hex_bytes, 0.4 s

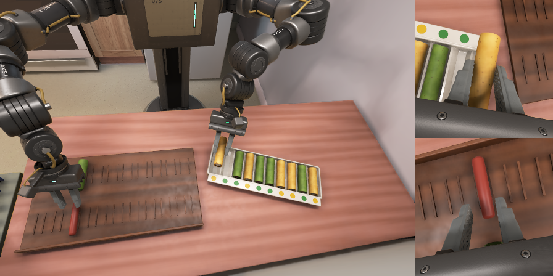R -333 660 131, 7 87 -49, -99 0 -15, 31. L 107 606 298, -11 82 -56, -98 0 19, 27. Base. Camera 725, 9 87 49, 99 -10 0

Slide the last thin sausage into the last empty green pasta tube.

7A38018BA800800800B8E64F7D29E8800800800C8F800800800
